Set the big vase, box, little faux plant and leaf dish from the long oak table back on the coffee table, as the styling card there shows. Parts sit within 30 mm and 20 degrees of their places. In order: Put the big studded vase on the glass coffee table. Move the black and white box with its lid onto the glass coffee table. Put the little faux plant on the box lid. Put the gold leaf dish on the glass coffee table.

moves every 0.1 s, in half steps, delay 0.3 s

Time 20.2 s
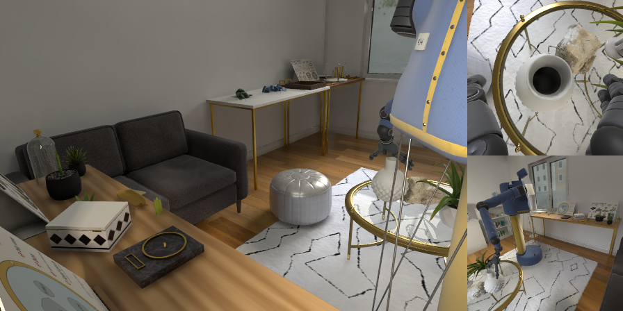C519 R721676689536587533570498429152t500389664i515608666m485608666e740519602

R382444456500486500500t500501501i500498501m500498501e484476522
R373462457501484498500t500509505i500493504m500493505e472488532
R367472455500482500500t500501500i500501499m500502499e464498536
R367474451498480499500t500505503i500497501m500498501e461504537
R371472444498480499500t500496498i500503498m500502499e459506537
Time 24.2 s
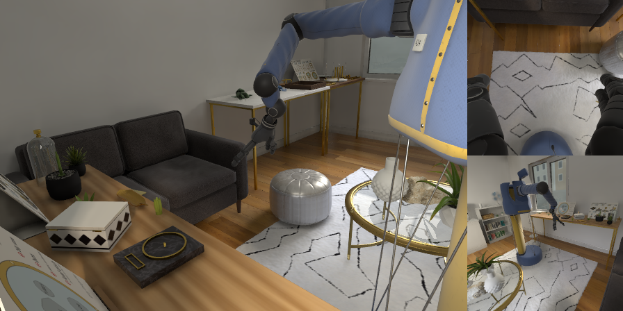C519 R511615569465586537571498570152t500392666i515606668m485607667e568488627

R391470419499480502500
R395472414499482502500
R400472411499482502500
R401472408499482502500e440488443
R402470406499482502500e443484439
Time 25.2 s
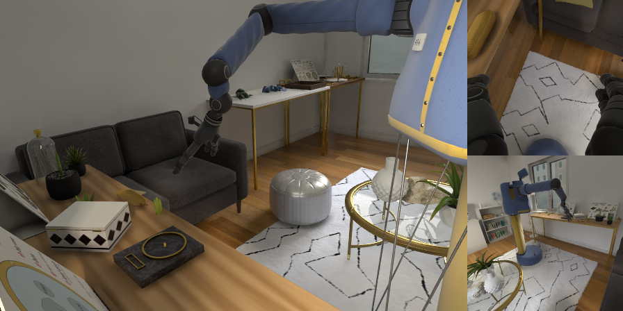C519 R456601525455586524544499590152t500392666i515606668m485607667e531479595

R423472388499484502500
R426472385497484501500
R429474384499486502500e457492413
R433478383499486502500e457492406
R435480377499486502500e463494406
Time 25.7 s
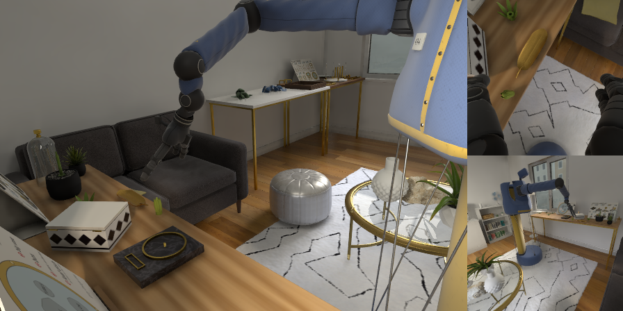C519 R434594496452586517531499595152t500392666i515606668m485607667e517477573

R440482375499484502500
R445486374499484502500
R448488382499486502500
R455490393499488502500
R466492416499490502500
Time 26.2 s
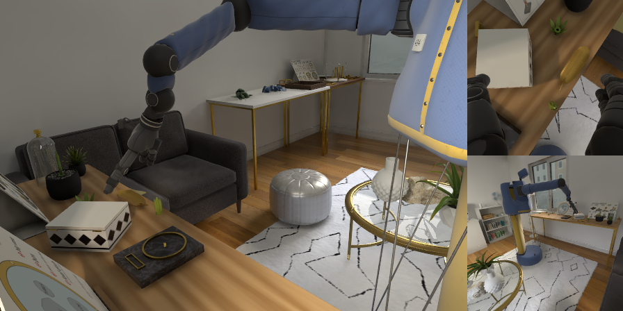C519 R417589465450586510519499598152t500392666i515606668m485607667e506476546

R478496441
R491498471
R500500489499498502500
hold
hold
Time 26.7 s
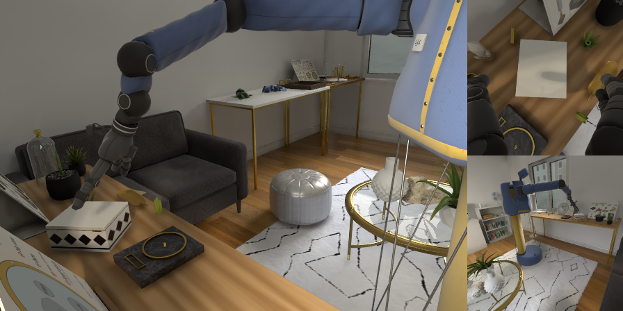C519 R409587445450586507512499599152t500392666i515606668m485607667e502477529

hold
hold
R501500498
R501500498
R501500498
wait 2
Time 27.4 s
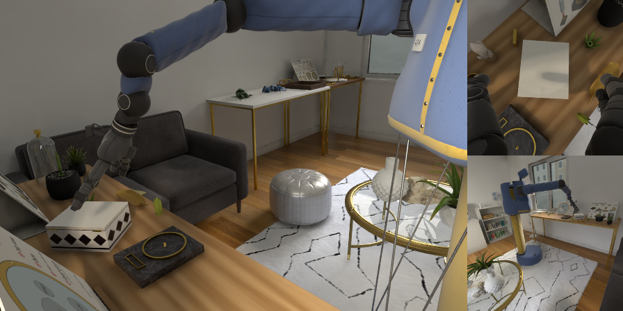C519 R409587445449586506511500599152t500392666i515606668m485607667e502477530

R487518495t500505504i500496504m500496504
R472538494
R458560494t500503502i500499501m500498501
R451570493499500502500t500502501i500497501m500497502
R464572494m500498501
R480564495
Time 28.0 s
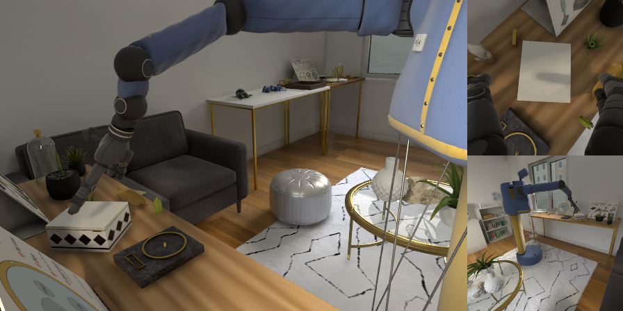C519 R405593445450586506511499599152t500396669i515604671m485604670e502482526

R494556498
R501546498
R503528499
R501510498
hold
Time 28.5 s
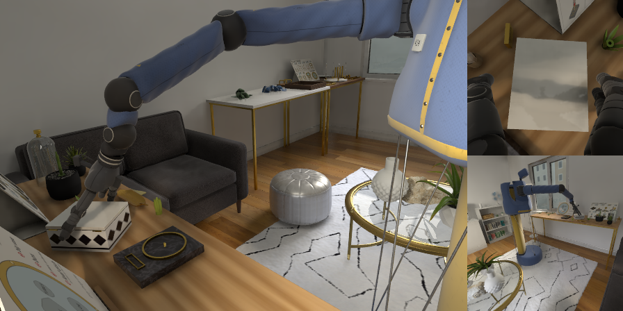C519 R397609444449586506511500599152t500397670i515601671m485602671e501493520

hold
R504500501t500505503i500497502m500495503
Rt500513507i500489507m500487507
R504500501
Rt500510504i500489505m500501499
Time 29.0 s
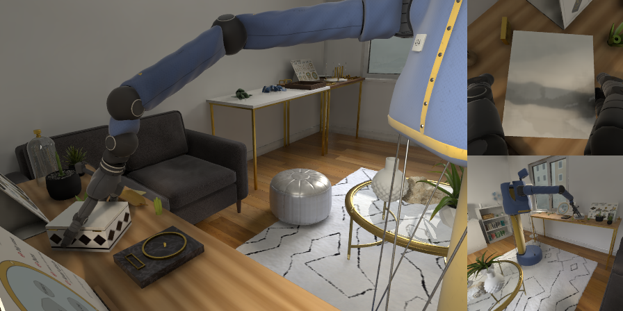C519 R397612444449586506511500599152t500397670i515601671m485602671e501494520

Rt500507501i500488502
Ri500488500
Rt500503500i500499500m500502499
Rt500506500i500503501
Rt500510500i500504501m500501500
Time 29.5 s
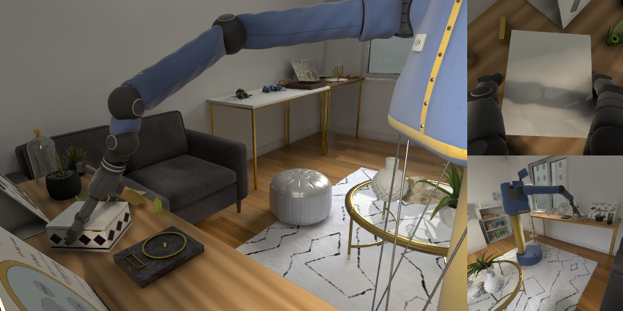C519 R398612445449586506511500599152t500413677i515586678m485598673e501494521

hold
Rt500506500m500501500
Rt500505500
Rt500504500
Rt500500501i500496501m500494503
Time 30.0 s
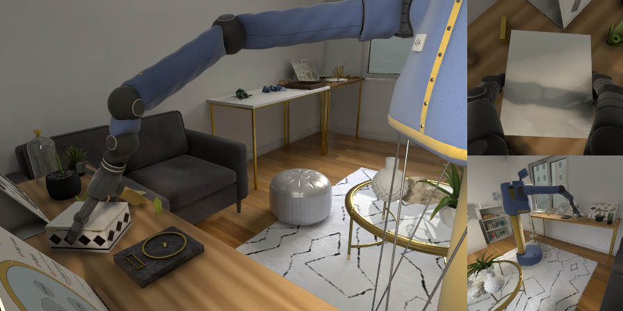C519 R398612444449586506511500599147t500424677i515588678m485600673e501494521

Rt500509503i500486504m500484506
Rt500523504i500477506m500476509
Rt500529502i500476505m500477507
R501498498t500532501i500475504m500480507
R501482496t500532500m500483506
R501460496
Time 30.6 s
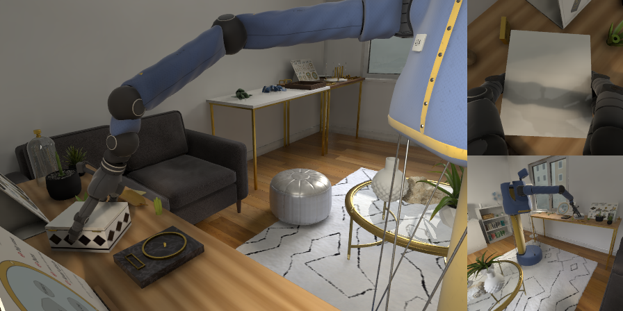C519 R398612445449586505511500599137t500426678i515583680m485590677e501494521

R501430496
R505410498
R505420498
R503442499
R501472498
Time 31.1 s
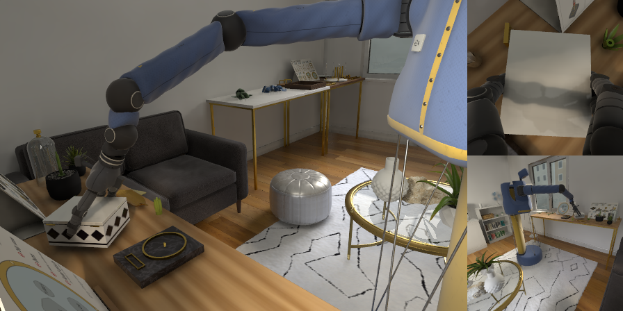C519 R398603444449586505511500599136t500427678i515582679m485589677e501487523

hold
R503498499
hold
hold
Ri500476504m500484505
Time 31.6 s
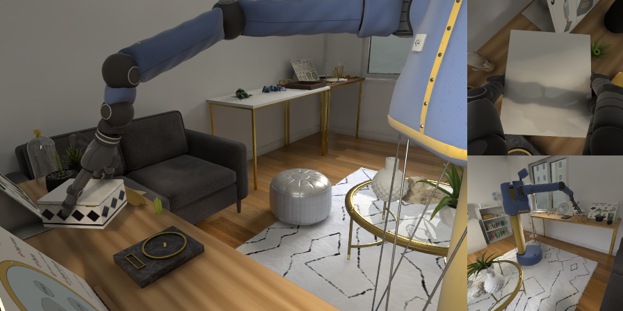C519 R398593444449586506511500599136t500427678i515582679m485589677e501483524

hold
R503496497
hold
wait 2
R510492519502502501500
R519488543502506501500
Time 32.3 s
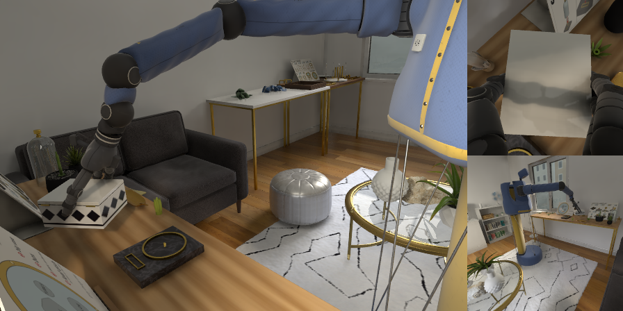C519 R398593444449586506511500599136t500427678i515582679m485589677e501483524

R531482575500512500500i500475504m500486505
R541480593500518500500e514482573
R545476612500522500500e519476583
R551476620500522500500e521476586
R556480624501524498500
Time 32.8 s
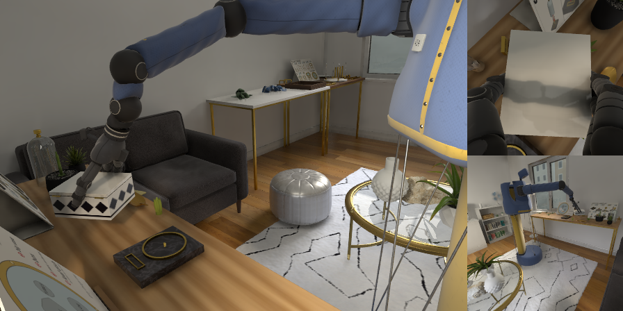C519 R403590458449586510519500598136t500427678i515582679m485589677e503480536

R560488623501524498500
R564492620503524499500
R566500619503524499500
R570512614501524498500
R573528611501526498500t500532501i500474505m500487505e534510571
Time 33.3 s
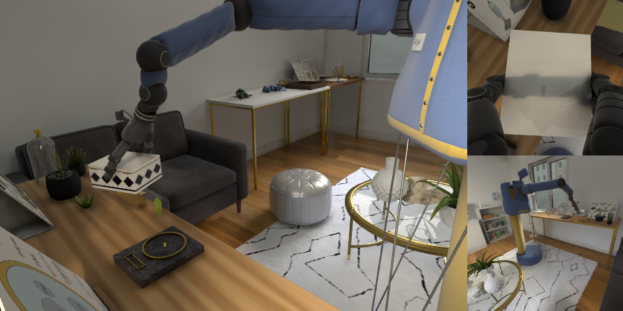C519 R417586490452585520539501592136t500427678i515582679m485589677e511475561

R573546604503524499500e531518562
R572560598503524499500e532524558
R571570593503522499500e533534556
R572572589501522498500e532536554
R577574589501522498500
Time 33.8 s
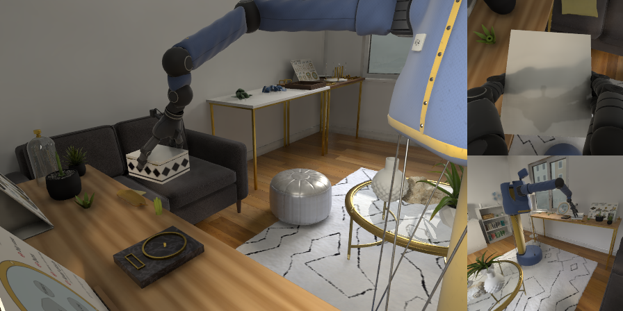C519 R435596519457585529557501582136t500427678i515582679m485590677e521479580

R578570585500524500500
R583572584503524499500
R583568583503524499500
R586566581501524498500
R588564580501524498500e541530546
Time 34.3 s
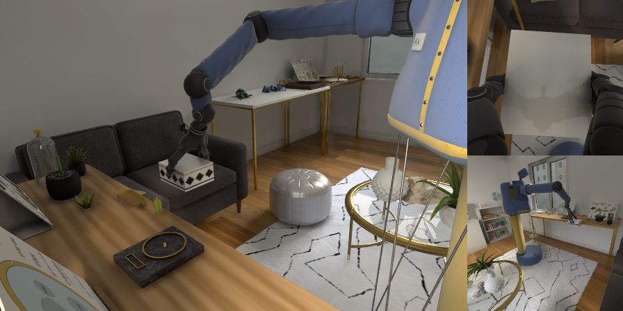C519 R455615543464586537573501568136t500427678i515582679m485590677e530489594

R593562578501526498500e542530544
R594558576502526501500i500473505m500487505e542528543
R598558577502528501500e546530544
R599556573501528498500e547528542
R604554571501528498500e549524543
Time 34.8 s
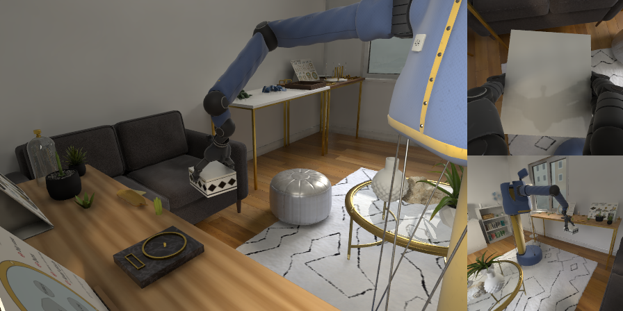C519 R478632564474586544587500550136t500427678i515582679m485590677e541498606

R605550569501530498500e549522541
R606548565500532500500e552524540
R608548566501532498500e552524538
R613544564501532498500e556520539
R614542562501534498500e558518540
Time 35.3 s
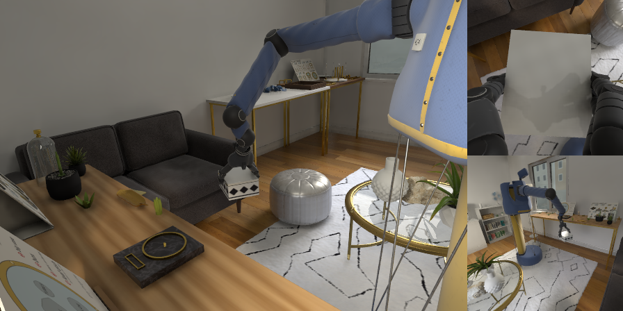C519 R504647583487586549597501525136t500427678i515582679m485591677e554505616

R615540558500536500500i500472505m500488504e559514538
R617538559500538500500e561514537
R618534557500538500500e565508538
R619532553501540498500e566510536
R622528552501542498500e568502537
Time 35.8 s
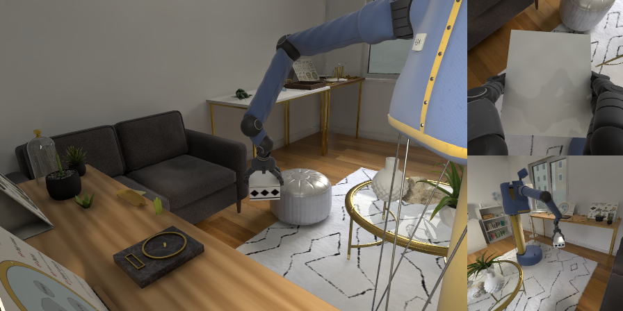C519 R534659600503586551600501494136t500427678i515582679m485590677e568510626

R624528552500546500500e572500536
R624524552500548500500e578498536
R622522550500550500500e582492538
R624518550498550499500e583488534
R626516553498552499500e592484535
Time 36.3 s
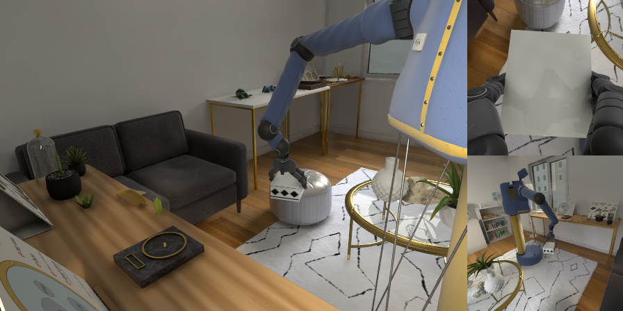C519 R566667614522586546590501456136t500427678i515582679m485590677e586512635

R625514555500556500500e592478533
R627512556500558500500e594476529
R623508554497558501500i500471505m500490504e592468526
R625506555497558501500
R623504554499560502500
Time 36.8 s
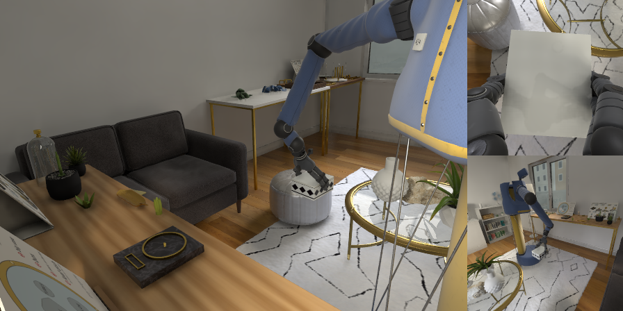C519 R599672628541586531558501419136t500427678i515582679m485590677e608508643

R626502553500558500500
R619500548500554500500
R607498540499548502500
R580496531499538502500
R557494520500526500500
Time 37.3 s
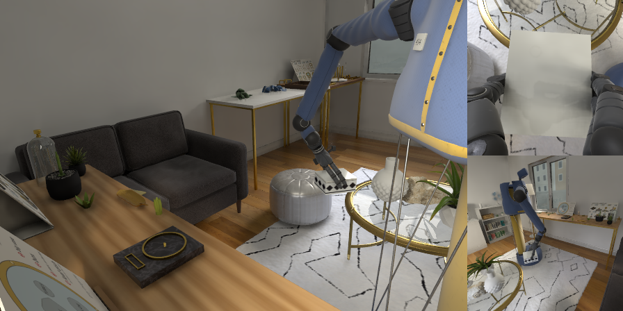C519 R631675641550586506509501400136t500427678i515583679m485591677e630500647

R525496507
R510496501
hold
R500498500499500502500i500470505m500491503
hold
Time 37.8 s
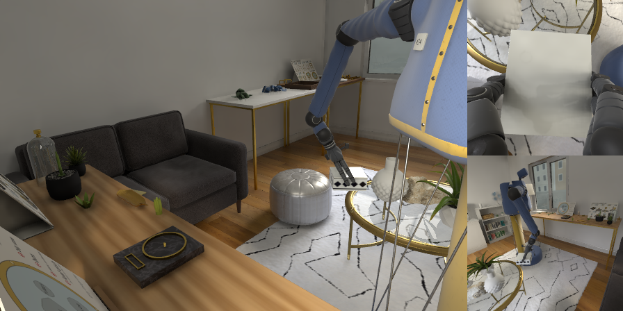C519 R644674645550587496489501401136t500427678i515583679m485591677e638497648

hold
hold
hold
R499496497498500499500
hold
R499498497
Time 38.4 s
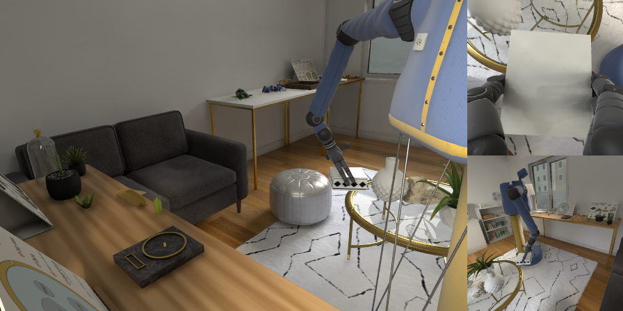C519 R644675646549587495489501401136t500427678i515583679m485590676e638497648

hold
hold
Ri500469505m500492503
R511500498
R529508497
R557518495
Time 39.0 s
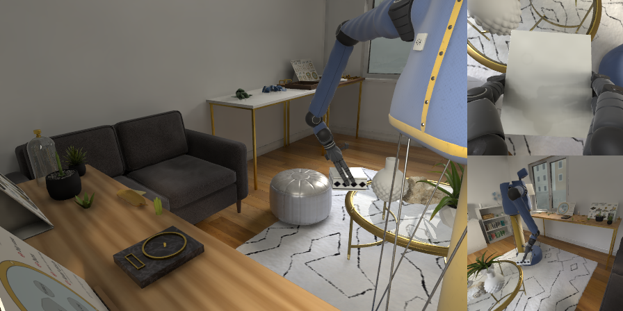C519 R644675645549587495489500401136t500427678i515583679m485590676e638497648

R583528493
R607536491
R620540490
R625542489
R625544489
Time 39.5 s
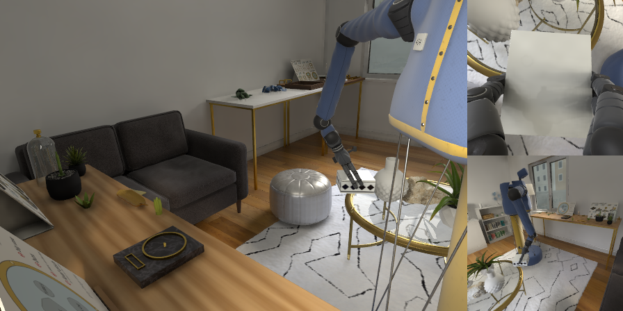C519 R660681644550587495489500401136t500428678i515583679m485590676e637499648

R627544490
R625544489
R627542490
R625542489i500468505m500493503
R618542491
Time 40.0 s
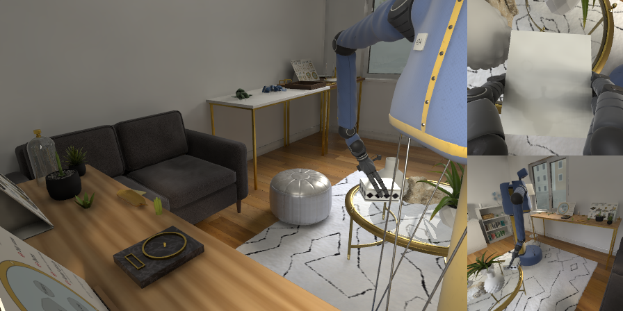C519 R693694641550587494489500401136t500428678i515583679m485590676e633511646

R602544494
R582546497
R561550502
R544554507
R532558511e530568475
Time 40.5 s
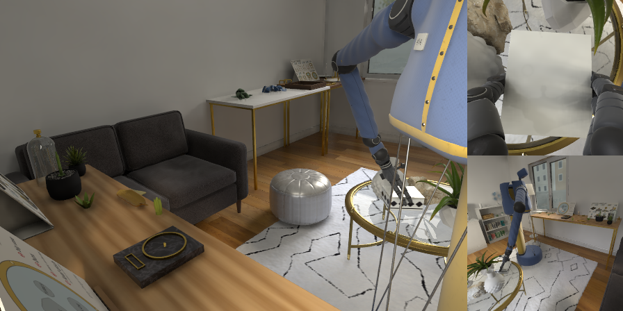C519 R721707639550587494488500401136t500428678i515583679m485591676e632532641

R525550509e541552481
R517538506e534534487
R506528502e525526490
R497524501e518522491
R499514502e513516494
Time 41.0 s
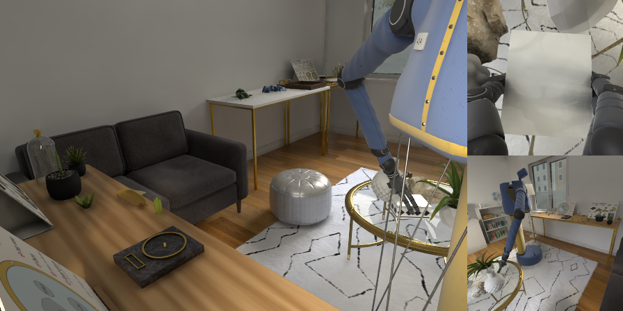C519 R730721642550587494488500401136t500428678i515583679m485591676e639547635

R498508499i500467506m500494503e508510496
Re503504499
hold
hold
Rt500516501i500483504m500496501
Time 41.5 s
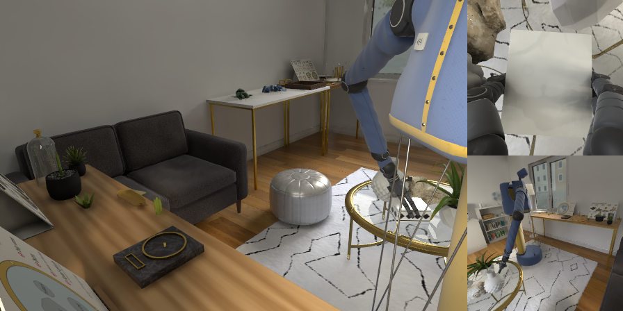C519 R731724642550587495488500401137t500428678i515583679m485592676e642550633

R501498498t500501500i500500501m500499500
Rt500499500i500501500m500502500
R499496496t500498501i500502501m500504500
R500496494t500497501i500503500m500504499
R500496494t500489500i500508497m500505497
R499484496t500484498i500505498m500501499
R497468497t500484497i500502499m500497502
R493452495t500493498m500494503
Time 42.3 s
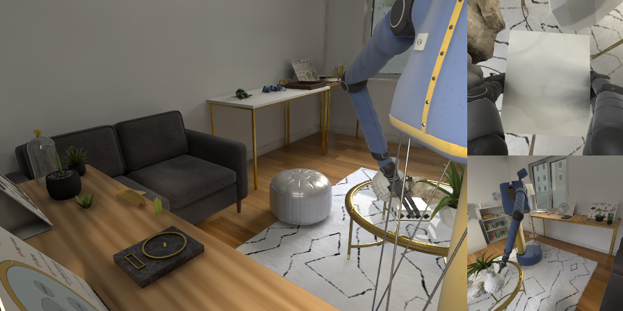C519 R731724641550587494489500401147t500422679i515588679m485596675e641549634

R487444493t500497499
R476438489t500498498i500500501
R466440482t500497498i500501500
R468452482m500499501
R476468485t500501500
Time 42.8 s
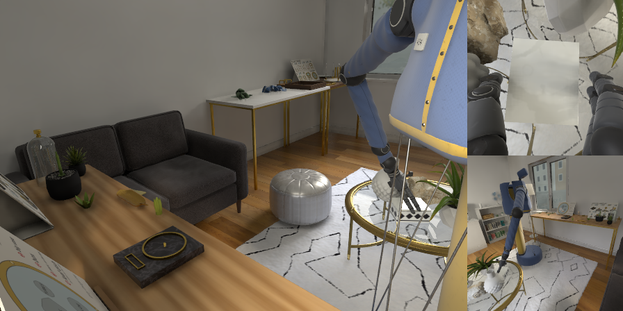C519 R728713640549587495489500401152t500408677i515591677m485593677e640536639

R488484492t500501501
hold
hold
hold
R488484504500494500500t500506500i500494500m500495500
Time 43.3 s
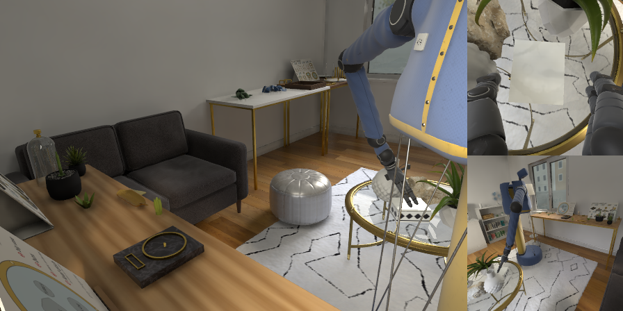C519 R722704637549587495489500401152t500407676i515592678m485592678e640527642

R475462510499488504500t500513500i500487500m500487500
R457434519498480506500i500487500m500488500
R443416524497474508500t500510500i500488500m500488500
R425404531496468511500t500507500i500495500m500495500
R415406538495462513500t500504500i500499500m500499500
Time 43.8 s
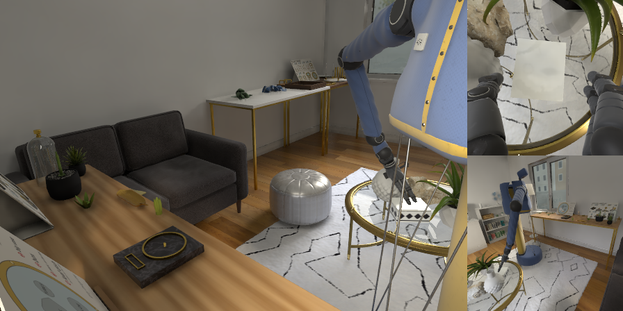C519 R719699638548587497495499400143t500416677i515582678m485582678e640517645

R403422546493454513500t500502502i500493501m500494501
R391444550494450511500t500498500i500498500m500498500
R381454553496446511500t500503501i500496501m500496501
R379456553498446512500t500515501i500489501m500489501e527436497
R381454553498446512500t500502500i500499500m500499500
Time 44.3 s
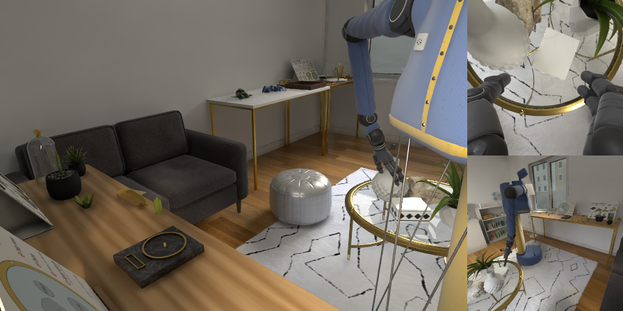C519 R697677648538592508529496404126t500424678i515572678m485573679e646487648

R383452554499446510500t500497498i500504499m500504499
R386448553501446509500t500493498m500507499
R386446551501448509500
R386444551501448509500e524454492
R388442552504448508500
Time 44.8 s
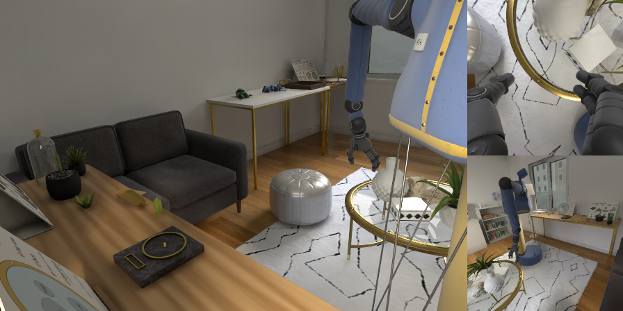C519 R666665663523595521571498429120t500427677i515570679m485571679e652471647

R388440552506448508500
R391438550506450506500
R391436550506450506500
R392434549506450506500
R392432549508450507500e512472491
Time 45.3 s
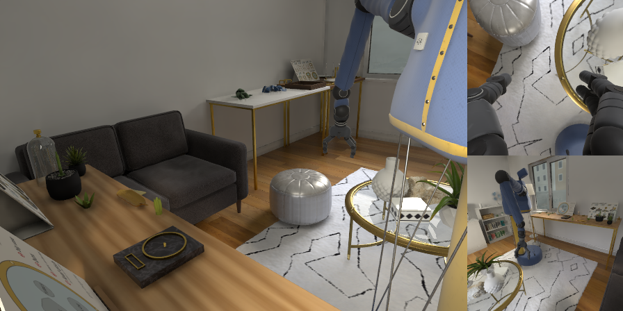C519 R636650677505596529595504470124t500426677i515573678m485573678e657459644

R393430549511452506500e513476492
R395428550511452506500
R396428548513452507500
R396426548513452507500
R397426546514454507500
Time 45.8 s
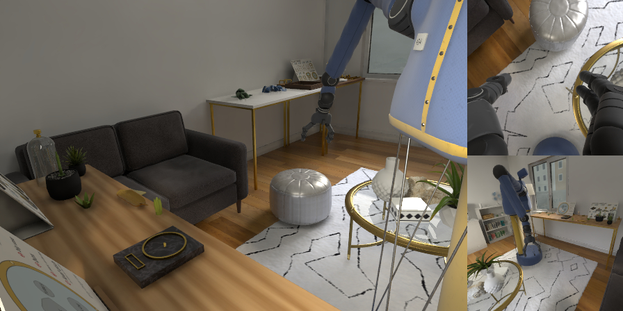C519 R607632690487593533599509514124t500426677i515573678m485573678e660450642

R398424549515454505500e503492497
R399424547517454506500
R400422547519454507500
R401422546519454507500
R406424543519456507500
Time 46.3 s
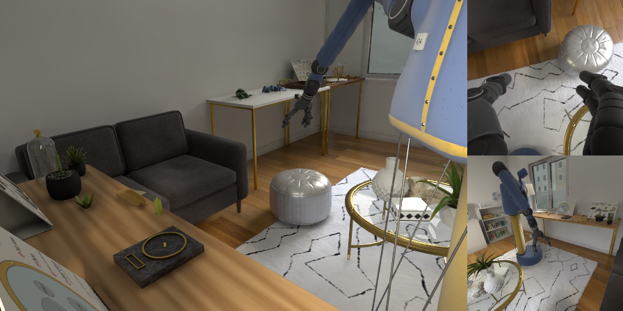C519 R579613704468588534583509555124t500426677i515573678m485573678e660445640

R416432538518462509500
R437448529514470507500
R458464517509480505500
R482482509505490504500
hold
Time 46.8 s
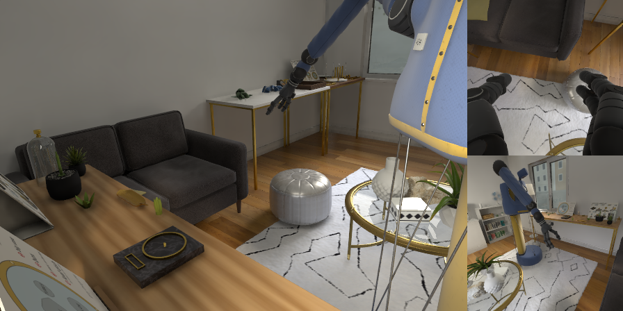C519 R554594715451581532556501583124t500426677i515573678m485573678e657444640

hold
hold
hold
hold
hold
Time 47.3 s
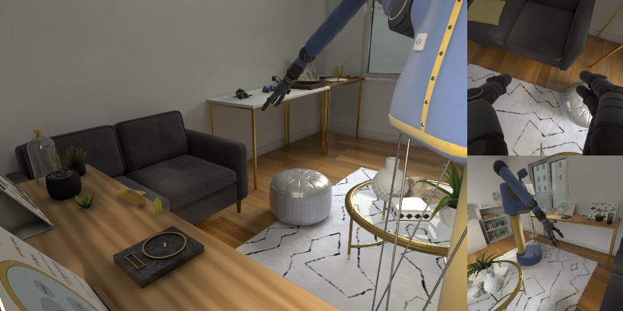C519 R550591717447579531550500586124t500426677i515573678m485573678e657444640

hold
B501500503
B503498510
R503500499 B506495521
B510492533
B514490544
B518488554
B521487563
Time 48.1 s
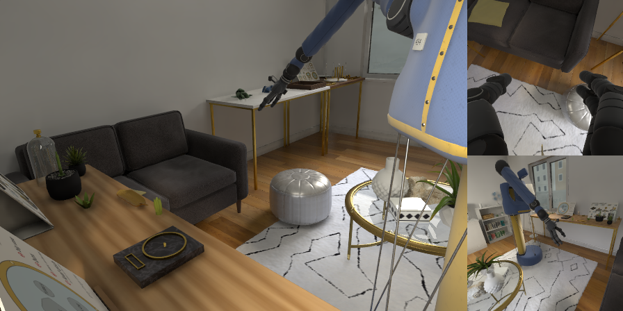C519 R538591713445579529546500589124t500426677i515573678m485573678e643444642

R498498495 B523486571
B525484577
B526483580
B527483582
B527483583
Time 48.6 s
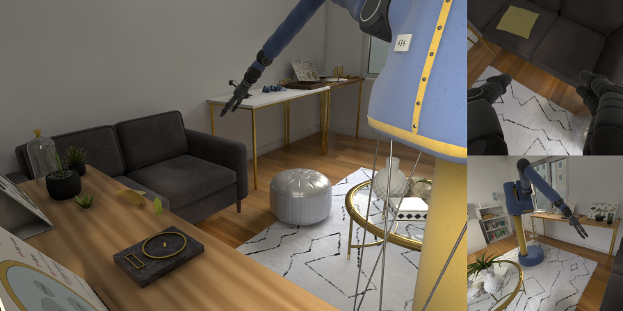C519 R473591687441579516526500597124t500426677i515573678m485573678e588444639

B526483581
B525484577
B524485572
B522486565
B518488557
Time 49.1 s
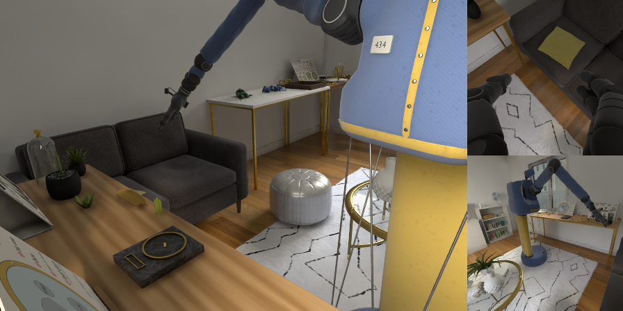C519 R397591631439579499497500600124t500426677i515573678m485573678e523444619

B515490547
B512492536
B508495524
R504500501500500500500 B504498513
hold
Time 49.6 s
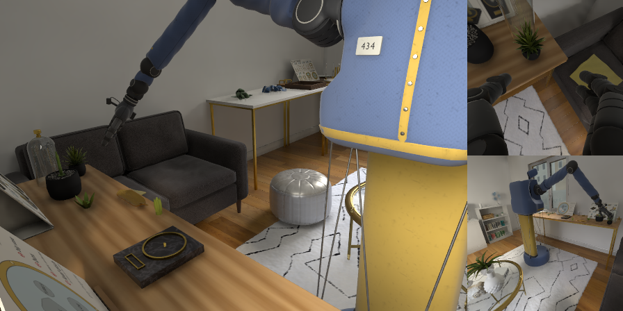C519 R355591579440579486477500597124t500426677i515573678m485573678e484443596

hold
hold
hold
hold
hold
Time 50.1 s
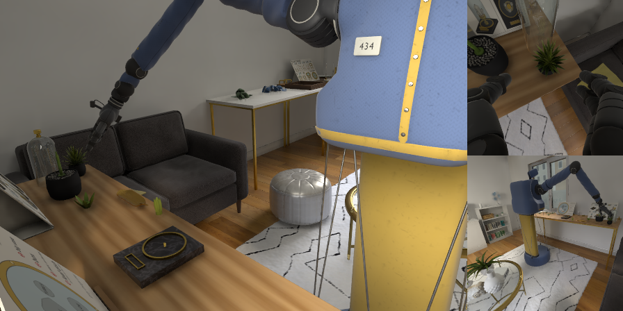C519 R350591570441579484474499596124t500426677i515573678m485573678e479444592

hold
R494514498t500504500i500498500m500499500
R480532495t500508500i500490500m500491500
R462556493500502500500t500506500i500489500m500489500
R451570493i500495500m500496500
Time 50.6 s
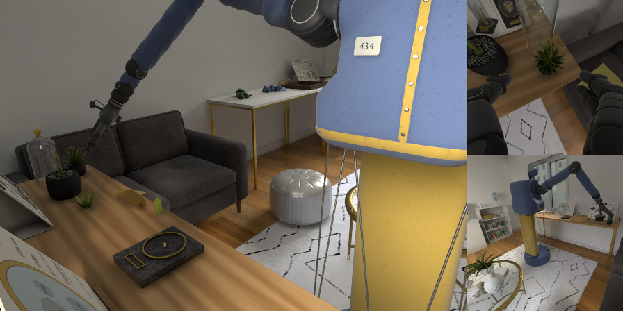C519 R350591570441579484474499597124t500426677i515573678m485573678e479445592

R450574491499504502500i500497500m500496500
R457566491
R467550492t500502500
R474538495t500504500
R479528495t500505500i500495500m500496500
